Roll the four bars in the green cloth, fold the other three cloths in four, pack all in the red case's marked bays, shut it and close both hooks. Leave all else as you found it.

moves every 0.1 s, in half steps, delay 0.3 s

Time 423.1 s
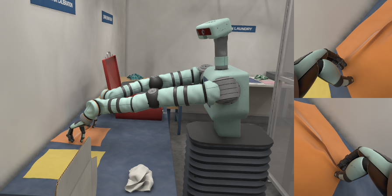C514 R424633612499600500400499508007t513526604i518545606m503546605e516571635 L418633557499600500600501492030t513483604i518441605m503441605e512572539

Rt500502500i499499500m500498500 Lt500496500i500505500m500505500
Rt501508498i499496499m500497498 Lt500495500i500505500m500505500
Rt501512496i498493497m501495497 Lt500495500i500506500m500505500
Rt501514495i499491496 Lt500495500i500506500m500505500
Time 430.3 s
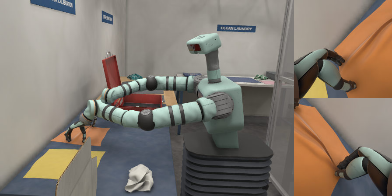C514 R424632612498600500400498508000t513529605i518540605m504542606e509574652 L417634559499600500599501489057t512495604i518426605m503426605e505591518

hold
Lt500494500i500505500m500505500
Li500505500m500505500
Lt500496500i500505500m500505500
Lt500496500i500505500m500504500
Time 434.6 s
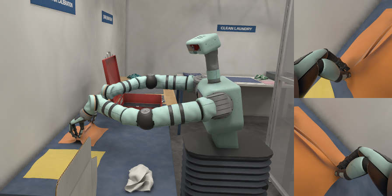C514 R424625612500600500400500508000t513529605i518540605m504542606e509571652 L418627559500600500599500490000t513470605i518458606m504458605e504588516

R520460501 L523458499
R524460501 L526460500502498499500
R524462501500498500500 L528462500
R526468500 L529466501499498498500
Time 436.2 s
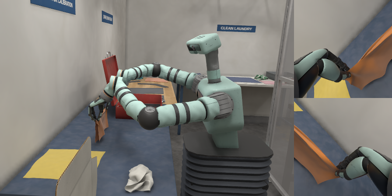C514 R444605612499600500400499503000t513529605i518540605m504542606e516556669 L442605558500600500600500497000t513470605i518458605m504458605e507583499

hold
L502496499
L500498500
hold
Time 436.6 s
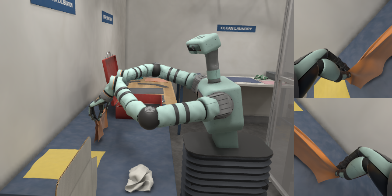C514 R444605612500600500400500504000t512529605i518540605m504542606e516556669 L442605559501600500600499497000t513470605i518458605m504458605e507583499

hold
L502496499
hold
hold
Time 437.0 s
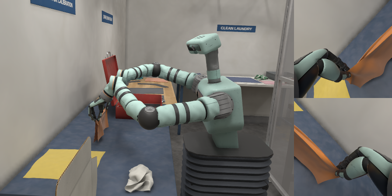C514 R444605612500600500400500504000t512529605i518540605m504542606e516556669 L442605559501600500600499497000t513470605i518458605m504458605e507583499

hold
hold
hold
hold
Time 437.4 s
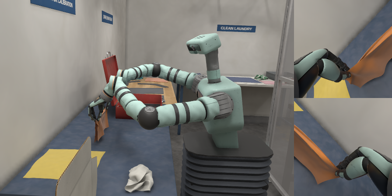C514 R444605612500600500400500503000t512529605i518540605m504542606e516556669 L442605559501600500600499497000t513470605i518458605m504458605e507583499

hold
hold
hold
hold
R515504500 L515504500
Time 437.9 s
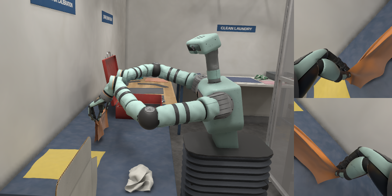C514 R444605612500600500400500504000t512529605i518540605m504542606e516556669 L442605559501600500600499497000t513470605i518458605m504458605e507583499

R528510500 L528510500
R539516500 L538516498
R542520498 L542518498
R545522499 L545522499
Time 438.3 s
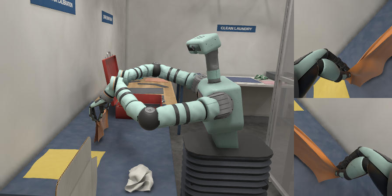C514 R445606612500600500400500504000t512529605i518540605m504542606e517556669 L443606559501600500600499497000t513470605i518458605m504458605e507583499

R545524499 L545524499
R545528499 L545528499
R542532498 L542530498
R542534498 L542534498
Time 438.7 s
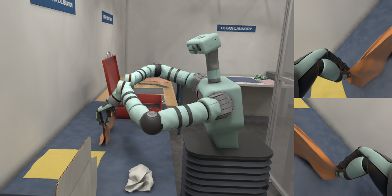C514 R454611612499600500400499504000t512530605i518541605m504542606e518556673 L452611558500600500600500497000t513470605i518458605m504458605e509586494

R542536498 L542538498
R542536498 L542536498
R540534499 L540532499
R540528499 L540528499
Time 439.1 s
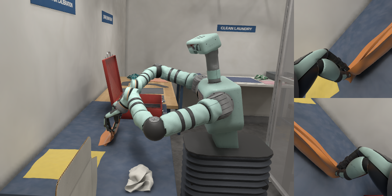C514 R463619611499600500400499504000t512530605i518540605m504541606e520558676 L461619558500600500600500497000t513470605i518458605m504458605e512590490

R543526500 L543526500
R543524500 L543524500
R540520499 L540520499
R536518498 L536518498
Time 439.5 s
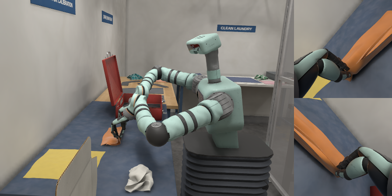C514 R472627611500600500400500504000t512530605i518541605m504542606e520561678 L470627558500600500600500497000t513470605i518458605m504458605e515594486

R528514500 L528514500
R517506500 L516506498
L506500500
hold
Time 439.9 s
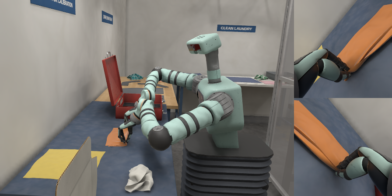C514 R480632611500600500400500504000t512530605i518540605m504542606e521564680 L478632558500600500600500497000t513470605i518458605m504458605e517597484

hold
hold
hold
Rt501510497i499497499m500498499 Lt500492497i499504498m500500499
Rt501497500i500510502m499511501 Lt500504500i500491501m499488501
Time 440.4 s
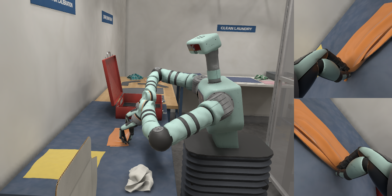C514 R481632611500600500400500504000t512530605i518541605m504542606e521564680 L479632557501600500600499497000t513470605i518458605m504458605e517598484

Rt500484500i500523502m499520501 Lt500517500i500478501m499480501
Rt500478499i500530500m500524500 Lt500522500i500477500m500478500
Ri500521499m500516499 Li500480499m500485500
Ri500512498m500512499 Lm500488500
Rt500496500 Lt500504500m500493500
hold
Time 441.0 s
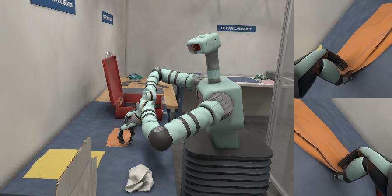C514 R481632611500600500400500503028t513518605i518559607m503559607e521564680 L479632557501600500600499497029t513482605i518440606m503441606e517598484

hold
hold
hold
hold
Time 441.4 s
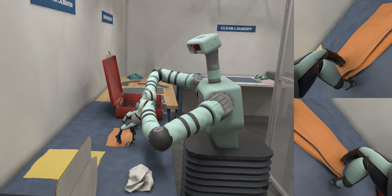C514 R481632611500600500400500503049t512508604i518570606m503570606e521564680 L479632557501600500600499497049t513491604i518430605m503430605e517598484

R503490501 L504490499
R503484503 L506482498
R505478502 L506478498
R505474502 L504474499
R505470502 L503470497
R504470500500498500500t500499500m500501500e505478502 L504468494
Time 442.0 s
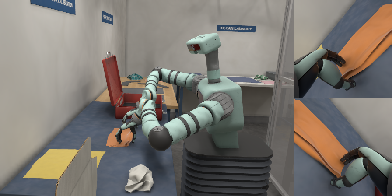C514 R481631611500600500400500503050t512508605i518571606m503571606e521563680 L480631557501600500600499497050t513492605i518430605m503429605e517597484

R499466496500492500500 L503464490500504500500
R495462493500484500500t500498500i500502500m500502500 L500460483500508500500
R493460488500474500500 L499456475500510500500
R490460487500468500500t500498500i500503500m500502500 L499456470500514500500
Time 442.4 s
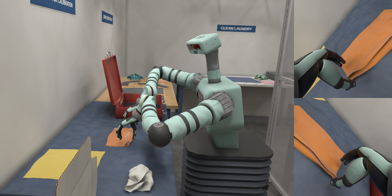C514 R482625612500600500400500503050t512508605i518571606m503571606e522559681 L480625556501600500600499497050t513492605i518430605m503429605e516593483

R490462487500468500500 L500460472500514500500
R491470488500472500500i500501500 L499466477500512500500
R495482493500484500500 L499480486
L500492496500502500500
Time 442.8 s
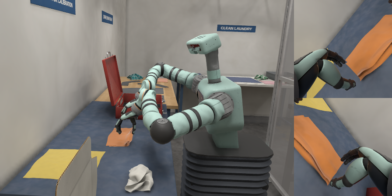C514 R480617609500600500401500485054t512506605i518573606m503573606e525556683 L479617551501600500599499489050t513492605i518430605m503429605e519587477

hold
hold
R500498496500492500500
R497500488500484500500
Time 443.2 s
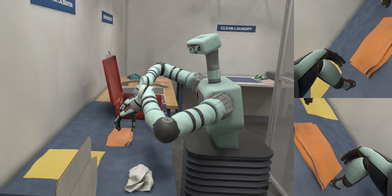C514 R479614608500600500404500472056t512505605i518574606m503573606e525555684 L479612548500600500599499483050t513492605i518430605m503429605e521585474

R496504484500480500500t501504500i500498500m500498500
R494504481498478501500t500501500m500499500
R494504479498474501500t500503500m500498500
R493504477500470500500t500499500i500501500m500500499
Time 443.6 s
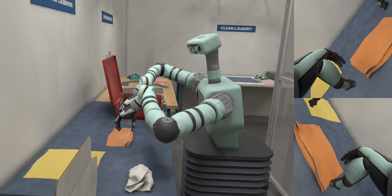C514 R478614606501600500406501465056t512505605i518574606m503573606e525556684 L479612548500600500599500483050t513492605i518430605m503429605e521585474

R494504474500468500500t501500500i500499500m500499500
R493504473498468501500t500499500i500501500
R491506473498468501500t500504500i500497500m500498500
R492508475500468500500t500501500i500498500
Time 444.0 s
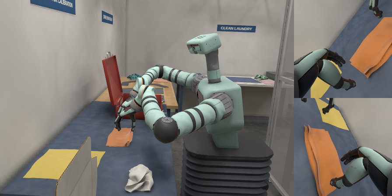C514 R476616601501600500416501446052t513507605i518572606m503572605e523559682 L479612548500600500599499483050t513492605i518430605m503429605e521585474

R494508474501466502500t500503500
R495506476499468503500t500507500i500496500m500497500
R496506478498470501500t500501500i500499500m501500500
R496508480500470500500
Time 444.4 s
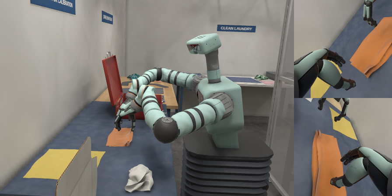C514 R474618595501600500432501427049t513509605i518570606m503570605e520563679 L479612548500600500599499483050t513492605i518430605m503429605e521585474

R497510482500470500500m500501500
R498510484498470501500m500499500
R498512484498468501500
R500514483498468501500m499500500
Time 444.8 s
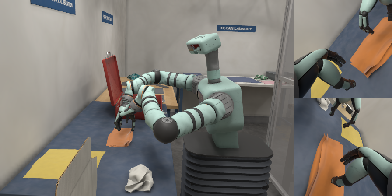C514 R472620590500600500451500413046t513511605i518569606m504570605e518568675 L479612548500600500599499483050t513492605i518430605m503429605e521585474

R500514483500468500500i500499500m500499500
R500516485500468500500i499500500m500499500
R500516485498472501500t500505500i500497500m500498500
R500516489498478501500t500501500i500499500m500499500
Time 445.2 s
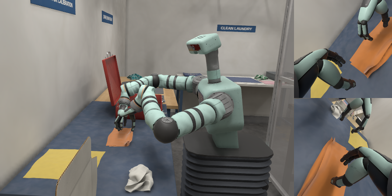C514 R472623586501600499474499404046t513510605i518569606m503569605e515574671 L479612548500600500599499483050t513492605i518430605m503429605e521585474

R501514493501484502500e494512481
R502514495501490502500
R501512497
R503512501500498500500
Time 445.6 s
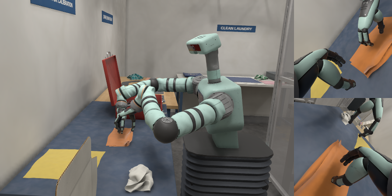C514 R471628583501600499493499400043t513512605i518567606m503567605e513580666 L479612548501600500599499483050t513492605i518430605m503429605e521585474

R503510501
R503508501
hold
hold
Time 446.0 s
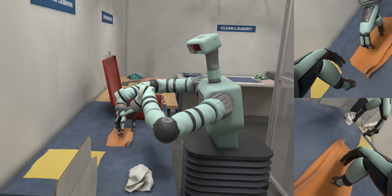C514 R471631583500600499497499400044t513511605i518568606m503567605e513581664 L479612548500600500599499483050t513492605i518430605m503429605e521585474

hold
R503500501
R503502501
R503504501
R503504501
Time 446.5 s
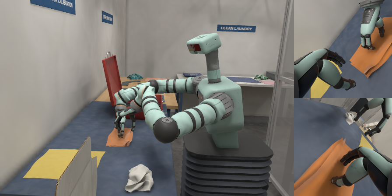C514 R471632583500600499497499400044t513511605i518568606m503567605e513582664 L479612548500600500599499483050t513492605i518430605m503429605e521585474

R502504499
R503504501
Rm500501500
R501504502
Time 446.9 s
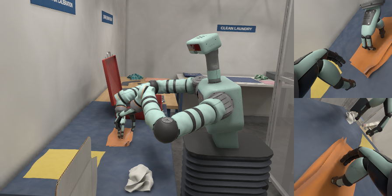C514 R471633583500600499497499400044t513511605i518568606m503567605e513583664 L479612548500600500599499483050t513492605i518430605m503429605e521585474

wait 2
Rt500503500i500497500m500498500
Rt500505500i500495500m500495500
hold
Rt500505500i500495500m500495500
Rt500505500i500495500m500495500
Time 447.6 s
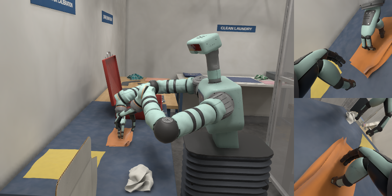C514 R471633582500600499497499400044t513511605i518567605m503567605e513583664 L479612548500600500599500483050t513492605i518430605m503429605e521585474

Ri500494500
Rt500505500i500494500m500495500
Rt500505500i500494500m500495500
Rt500505500i500494500m500495500
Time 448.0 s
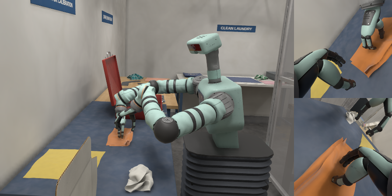C514 R471633582500600499497499400037t512513605i518563606m503562605e513583664 L479612548500600500599500483050t513492605i518430605m503429605e521585474

Rt500505500i500494500m500495500
Rt500506500i500494500m500495500
Rt500506500i500494500m500495500
Rt500506500i500494500m500495500
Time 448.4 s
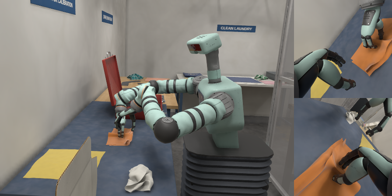C514 R471633582500600499497499400026t512517605i518556606m503555605e513583664 L479612548500600500599500483050t513492605i518430605m503429605e521585474

Rt501506500i500493500m500495500
Rt501507500i500493500m500495500
Rt501507500i500493499m500495500
Rt500508499i500492498m500495500
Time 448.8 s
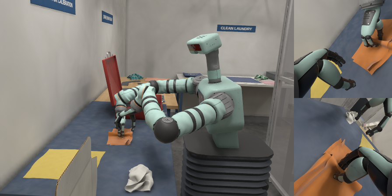C514 R471633582500600499497499400015t512522605i518549606m503549605e513583664 L479612548500600500599500483050t513492605i518430605m503429605e521585474

Rt500503499m500495500
Rm500495500
Rt501507498m500499499
Rt501512498i499495498m500499499
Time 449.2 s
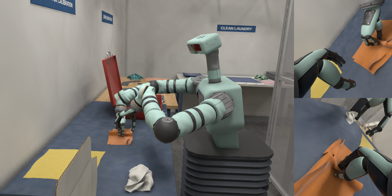C514 R471633583500600499497499400004t512527605i518543606m503544605e513583664 L479612548500600500599500483050t513492605i518430605m503429605e521585474

Rt502515496i499493497m500499498
hold
hold
hold
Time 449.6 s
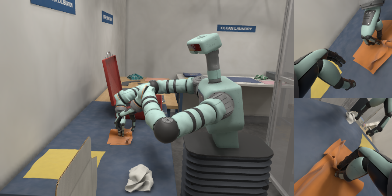C514 R471633582500600500497500400001t512528605i518541605m503541605e513583664 L479612548500600500599500483050t513492605i518430605m503429605e521585474

hold
hold
R503494501
R503482501
R503468501
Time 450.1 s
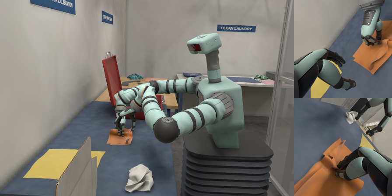C514 R471633582500600499497499400000t512529605i519541605m503542605e513583664 L479612548500600500599500483050t513492605i518430605m503429605e521585474

R503458503
R505456502
R504458500
R501464502
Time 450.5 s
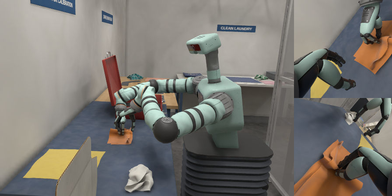C514 R471630583500600499497499400000t513530605i519541605m503542605e513581664 L479612548501600500599499483050t513492605i518430605m503429605e521585474

R501472502502500499500
R503482501
hold
hold
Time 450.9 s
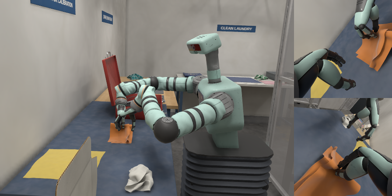C514 R471622583500600499497499400000t513530605i519541605m503542605e513577665 L479612548500600500599500483050t513492605i518430605m503429605e521585474

hold
R503488503
R505474507500502500500
R506464509
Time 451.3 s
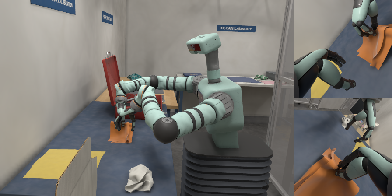C514 R471620583500600500497500400000t513530605i519541605m503542605e513575665 L479612548500600500599499483050t513492605i518430605m503429605e521585474

R506458510500502500500
R507454512e503472507
R507454512500502500500e506470509
R505454513
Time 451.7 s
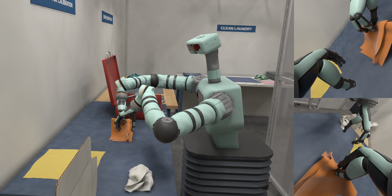C514 R472614584500600500496500400000t513530605i519541605m503543605e513573666 L479612548500600500599499483050t513492605i518430605m503429605e521585474

R506456510500502500500
R506462509
R505470507500502500500
R504482505
